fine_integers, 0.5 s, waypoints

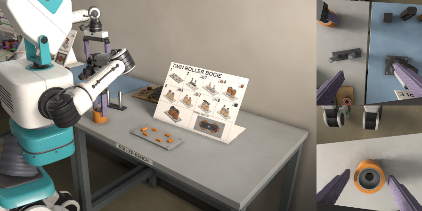R 377 138 855, 0 0 -100, 7 100 0, 92. L 495 350 1037, 0 0 -100, -37 93 0, 122. Base. Camera -307 -1172 1519, 57 71 -40, 78 -62 1
37668,13750,85535,-1143,-31387,41,9200,49480,34965,103666,5986,-30811,55,12200,0,0,0

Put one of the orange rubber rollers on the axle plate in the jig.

37646,13777,84403,-1150,-31396,24,5068,49467,34967,103672,5986,-30810,56,12200,0,0,0
